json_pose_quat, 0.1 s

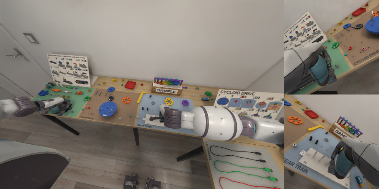R 464 -79 70, 0 0 -100, 100 1 0, 0, tips 24 44 133, 27 71 135, 9 56 78. L 417 658 64, 0 1 -100, -100 -1 0, 13, tips 24 -35 133, 26 -82 135, 8 -54 93. Base. Head 9 50. Camera 124 12 710, 64 10 -76, 15 -99 0
{"right": {"position": [0.464, -0.079, 0.070], "rotation": [0.002, -0.703, -0.711, 0.001], "gripper": 0.000, "thumb": [0.024, 0.044, 0.133], "index": [0.027, 0.071, 0.135], "middle": [0.009, 0.056, 0.078]}, "left": {"position": [0.417, 0.658, 0.064], "rotation": [0.003, -0.709, 0.705, 0.002], "gripper": 0.013, "thumb": [0.024, -0.035, 0.133], "index": [0.026, -0.082, 0.135], "middle": [0.008, -0.054, 0.093]}, "base": [0.000, 0.000, 0.000], "head": [0.149, 0.869]}

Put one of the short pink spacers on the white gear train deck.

{"right": {"rotation": [0.002, -0.703, -0.711, 0.000], "thumb": [0.025, 0.049, 0.131], "index": [0.028, 0.066, 0.132], "middle": [0.009, 0.056, 0.079]}, "left": {"thumb": [0.024, -0.035, 0.132]}}
